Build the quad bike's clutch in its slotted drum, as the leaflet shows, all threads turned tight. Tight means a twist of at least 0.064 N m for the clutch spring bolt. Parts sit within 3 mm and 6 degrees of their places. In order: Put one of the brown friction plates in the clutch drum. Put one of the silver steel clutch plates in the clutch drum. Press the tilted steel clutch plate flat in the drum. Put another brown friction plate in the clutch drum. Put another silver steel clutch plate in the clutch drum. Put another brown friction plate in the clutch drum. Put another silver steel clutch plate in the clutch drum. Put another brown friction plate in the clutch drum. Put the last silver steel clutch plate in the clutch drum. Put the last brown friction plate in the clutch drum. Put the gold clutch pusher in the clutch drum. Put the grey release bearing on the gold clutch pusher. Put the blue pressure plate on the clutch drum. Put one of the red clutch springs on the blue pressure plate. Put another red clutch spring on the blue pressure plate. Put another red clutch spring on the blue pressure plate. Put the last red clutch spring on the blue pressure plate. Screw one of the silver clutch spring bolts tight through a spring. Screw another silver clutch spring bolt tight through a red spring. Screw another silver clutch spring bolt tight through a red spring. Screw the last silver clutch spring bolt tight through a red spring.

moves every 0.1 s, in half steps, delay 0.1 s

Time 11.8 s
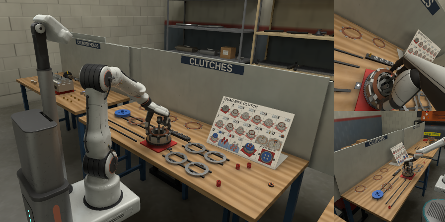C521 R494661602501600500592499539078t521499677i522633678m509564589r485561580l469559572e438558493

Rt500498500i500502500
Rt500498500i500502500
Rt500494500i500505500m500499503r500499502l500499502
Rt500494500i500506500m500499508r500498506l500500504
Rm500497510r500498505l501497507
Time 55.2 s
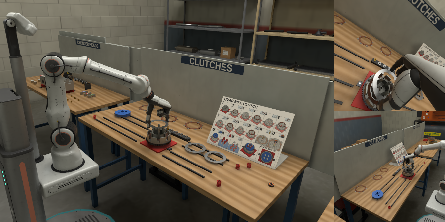C521 R494650603501600501579499561078t521498676i521632678m509563592r486560581l469559574e374558553

R504546496
R501534499
R499526499
R499520499
hold
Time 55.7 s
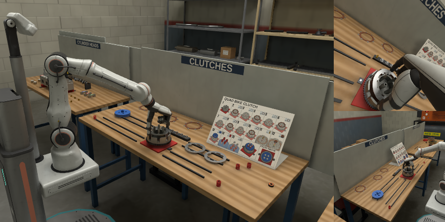C521 R495661602501600501579499561078t520498676i521632678m509563592r486560581l469559574e378558554

R499502499t501505501i501495501
Rt500502500i500498500
Rt500499500i500501500
Rt500498500
Rt500498500i500502500
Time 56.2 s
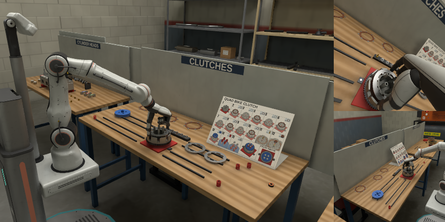C521 R495662602501600501579499561080t520497676i521634678m509563592r486560581l469559574e378558554

Rt500497500i500503500
Rt501494500i500507500m500499502r500499502l500499502
Rt501492500i500509500m500499507l501497504
Ri500508499m500500509r500498509l501497505
Rt500499500i500502500m500500509l501497505
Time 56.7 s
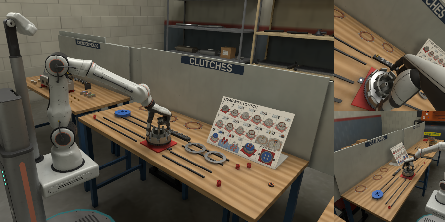C521 R495662602501600501579499561092t521489676i521643678m509562596r486558584l469557576e378558554

Rt500502500i500499500m500499506l501498504
Rt500502500i500497501m500499504r500500503l501500502
Rr500500503l501500502
Rr500500503l500500502
Rl500500502
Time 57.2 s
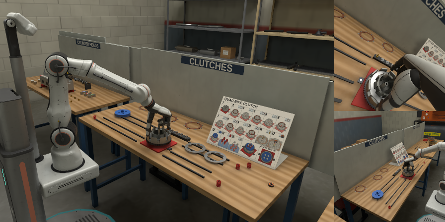C521 R495662602501600501579499561090t521490676i521643678m509562605r486557592l470555582e378558554

R500496500m500500501l500501502
R500488500
R500480500
R499472499
R500466500
R501460501
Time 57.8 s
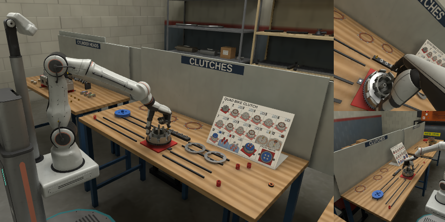C521 R495659602501600501579498561090t521490676i521642678m509562606r486557594l470555584e377558554

R506456506t500504500i500498500
R514456514500498500500t500509500i500493500
R524462524499496501500t500512500i500490499
R531472534499494501500t500512500i500491499
R534484537500494500500t500512500i500490500
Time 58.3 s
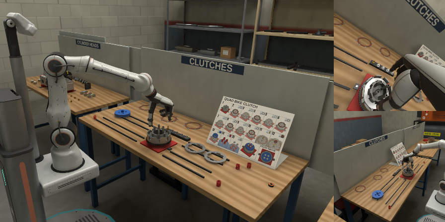C521 R497648604501600501579498562081t521497677i521636679m509562606r486557594l470555584e378558554

R535492538501494499500t500512500i500488500
R537498540501496499500t500512500i500487500
R537504537501496499500t500510500i500489500
R537508537501494499500t500509495i500488490
R534514537501494499500t500509489i500488484
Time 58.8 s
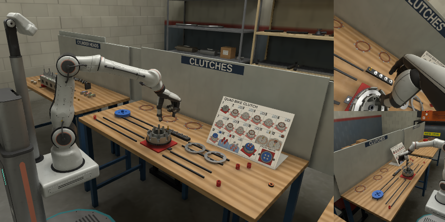C521 R507645615500600500576500566053t521516677i521618678m509562606r486557594l470555584e390560558

R534520537501496499500t501509485i502489480
R531524534501496499500t500504490i502490488
R529528533501496499500t501504490i502491494
R529528533501496499500t502508492i501497499
R531528531501496499500t502507494i501497500
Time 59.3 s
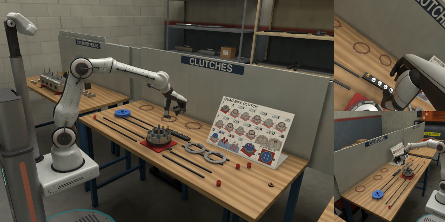C521 R517651626500600500572500570029t522529661i524597657m509562606r486557594l470555584e403563563

R531528531501496499500t500501501i500499500
R529530533501496499500t499499503i500496499m500500498r500500499l501500499
R528528531501496499500t500498499i500499500m499500500r500499500l501500500
R528528531501496499500t501502497r500500501
R529528533501496499500m500500501r500500501l500500501
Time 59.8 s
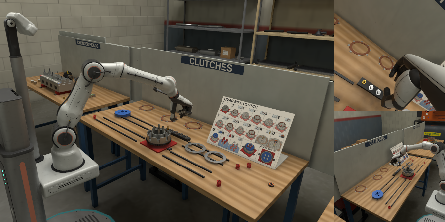C521 R525659634499600500569500572023t523533658i524594656m509562605r486557593l470555584e415569569

R529528533501496499500t501506499
R529528533501496499500t500506499i500496499m500500499r500500498l500500499
R529528533501496499500t500503500i499500500m500501500r500500499l501500500
R529528533501494499500t500502499i500497499l500500499
R530528530t500500501i500502500m500500501l500500501
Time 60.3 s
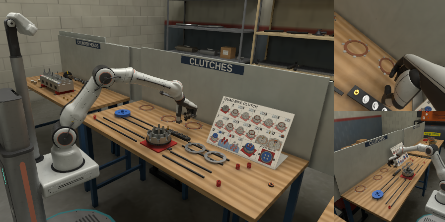C521 R535668644499600500566501575016t524540654i524592656m509562605r486557593l470555584e426577575

R525524526500498497500
R521520524501496499500
R517516520t500499500
R515514516501498499500
R513510513
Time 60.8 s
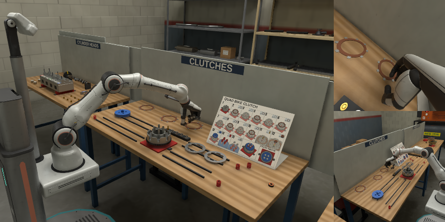C521 R541675652499600500563501578017t524540655i524594656m509562606r486557593l469555585e434586580

R508506509
R504502504
hold
hold
hold
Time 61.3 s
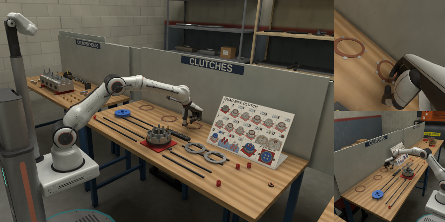C521 R544677654499600500562500578017t524539655i524594656m509562606r486557593l469555585e436589582

hold
hold
R496498499
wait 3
R503504514500498500500
R507514527
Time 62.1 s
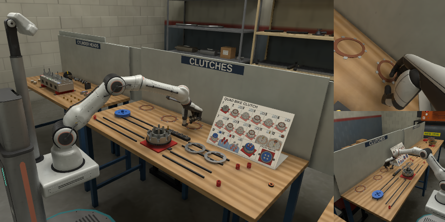C521 R544677654500600500562500578017t524539655i524594656m509562606r486557593l469555585e436589582

R504526521
R500528506
R500526497
R499526499501500499500
R499516499
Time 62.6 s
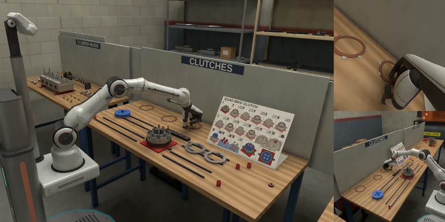C521 R545682658499600500561501579018t524539655i524594656m509562606r486557593l469555585e439593584

Rt500503500i500497500
Rt500506500i500496501
hold
Ri500495500
Ri500495500
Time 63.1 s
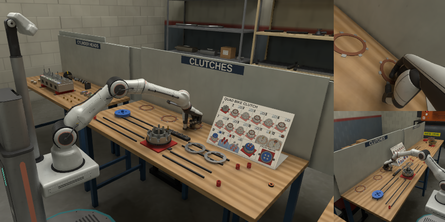C521 R545685658500600500562500579011t524544655i525591657m509561605r486557593l469555585e439594584

Rt500501500i500495500
Rt500502500i500495500
Rt500503500i500495500
Rt500504500i500495500
Rt500499500i500499500
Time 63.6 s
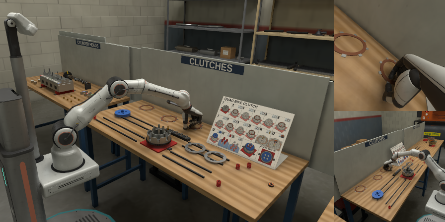C521 R545685658500600500562500579005t524547655i525585657m509561605r486557593l469555585e439594584

Rt501506497i501494497m500500498r500500499l501500498
Rt502512493i503488493m500500495r500500496l501501496
Rt502518491i503484491
Rm500500495r500500496l501501496
Rt502519491i503483491m500500495r500500496l501501496
Rr500500496
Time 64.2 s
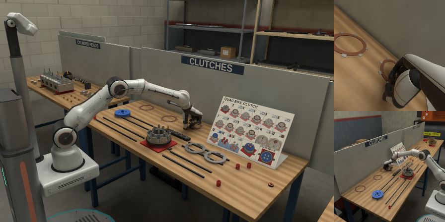C521 R545685658500600500562500579005t524547655i525584656m509562600r486557589l470556581e439594584

Rm500500496r500501496l500501497
R499498499m500500496r500501496l500501497
R499488499
R499476499m500501496r500501496l500501497
R500466500
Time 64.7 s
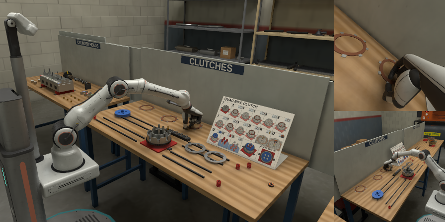C521 R545684658500600500561500579005t524547655i527584657m509562593r486558583l470558575e439594584

R494464497
R470462490500496500500m500502498r499502499l500501498
R441460483500494500500
R408464473500492500500
R383474464500488500500r500502499
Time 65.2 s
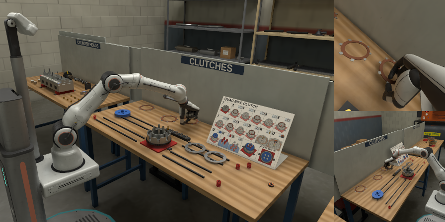C521 R536675656501600500559499581006t524547655i527584657m509564589r486560580l469560572e433586582

R373478460499486501500
R372480461499486501500
R372480461499488504500
R372480461499488504500
R374480461499486504500
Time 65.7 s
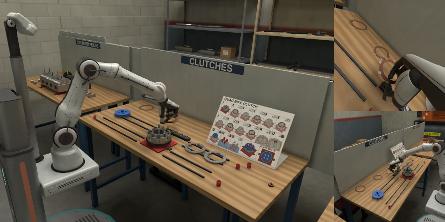C521 R502669645502600501550498587006t524547655i527584657m509564589r486561579l469560572e407566570

R380488464499486504500
R412518474499490504500
R448552484499494504500
R476564493
R492558497
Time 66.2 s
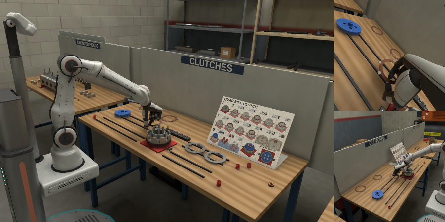C521 R479674638501600500542499591006t524547655i527584657m509564589r486561579l469560572e389560561

R499544499
R500532497
R501514499
Rt502514494i501486493
Rt501505498i500495498
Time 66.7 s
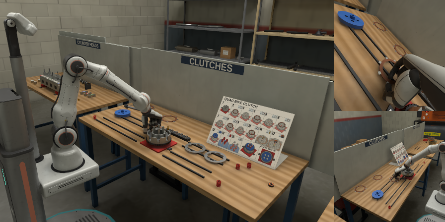C521 R479683638500600500542500591006t524547655i527584657m509564589r486561579l469560572e394561564

Rt500499500i500501500
Ri501502500
Rt500498500i501503500
Rt500496500i500506500m500499503r500499502l500499502
Rt500493500i499509500m500498509r500496505l500499504
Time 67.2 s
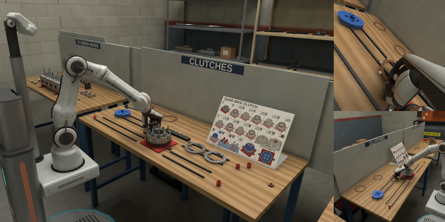C521 R479683638500600500542500591009t524545655i527586657m509564589r486561579l469560572e394561564

Ri498507500m500497511r500497509l501497508
Rm500498510r500500506l501498505
Rm500500507r500499504
Ri499501500m500501505r500500503l501498504
hold
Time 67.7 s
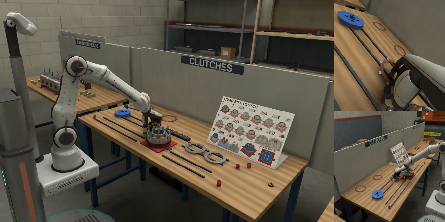C521 R479683638500600500542500591018t524539655i525594657m509561603r486558588l469557579e394561564

Rr500500503l501499504
Rr500500503
Rl500501502
Rr500499502
hold
R499494499i500499500
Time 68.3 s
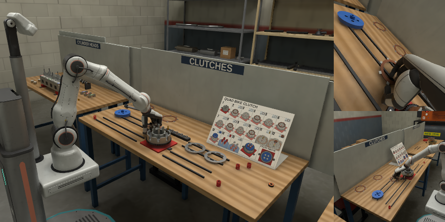C521 R479683638500600500542500591018t524539655i524594657m509562605r486557593l470556584e394561564

R500472500500504500500
R500450500500508500500t499497500i499503500
R500458503500520500500t499492502i499508502
R501482504500530500500t496488511i497513512
R501494507499534501500t497487518i498512520
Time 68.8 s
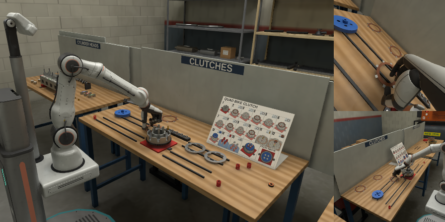C521 R479676638500600501552500585026t523534657i523600658m509562605r486557594l470556584e390560562

R503494509499534499500t501482518i499517517
R504494507499532499500t501482511i500513508
R501496504499528499500t500483504i500518502
R501498504499526499500t500483500i500518500
R501498504499526499500t500482499i500519500
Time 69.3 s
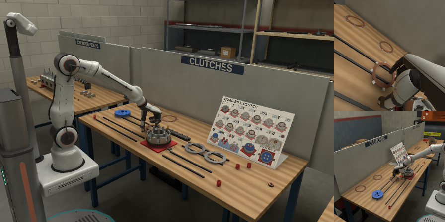C521 R480675640500600500575500567065t522507677i521626678m509562605r486557594l470556584e386559561

R501496507500528500500t499485500i500511501
R503496506501530499500t499491500i500507500
R503498506499530499500
R503498506499530499500
R503496506499530499500
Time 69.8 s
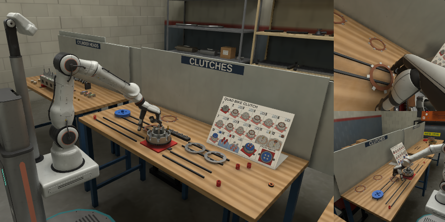C521 R480674643500600500590500544092t521490677i521643678m509562605r486557594l470556584e385559562

R504496507499538499500
R506494511499552499500
R507494513499562499500
R507492516499566499500
R506494517499570499500
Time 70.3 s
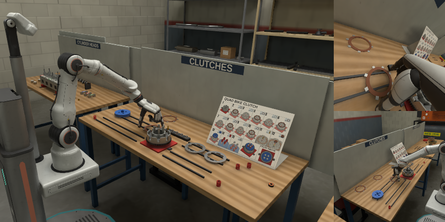C521 R482673645500600501600500500092t521490677i521643678m509562605r486557594l470556585e388560569

R504496516499570499500
R506496514497568500500
R506496514499566501500
R503498514499558501500
R501498510499544501500
